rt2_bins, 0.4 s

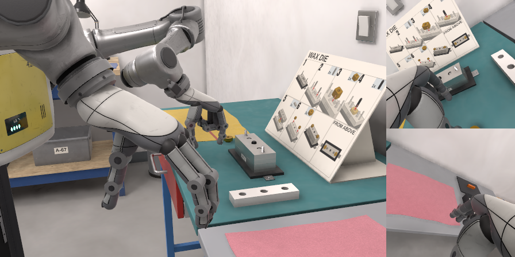R 600 -403 1052, 0 0 -100, 100 -5 0, 104, tips 9 -10 133, 25 112 135, 7 113 135, -11 113 131. L 555 101 946, 1 0 -100, -80 -60 -1, 31, tips 13 -19 134, 17 -85 135, 6 -47 80, -11 -44 71. Base. Camera 749 -801 1278, -23 92 -31, 97 23 -4

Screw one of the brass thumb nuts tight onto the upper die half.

0 128 128 128 128 128 128 0 128 128 128 128 128 128 128 128 128 128 128 128 117 119 99 128 128 133 185 128 130 128 128 129 128 129 128 128 129 128 128 128 128 128
